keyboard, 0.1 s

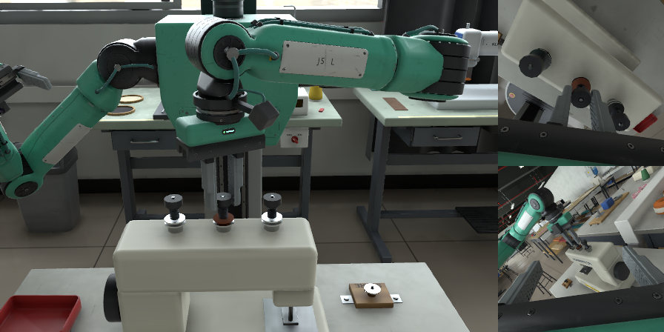R -381 197 728, 81 7 -58, -56 41 -72, 110. L -38 296 584, 0 100 0, -89 0 -46, 25. Base. Camera 576, 0 39 92, 100 0 0

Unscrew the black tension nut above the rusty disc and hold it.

L> q11 x13
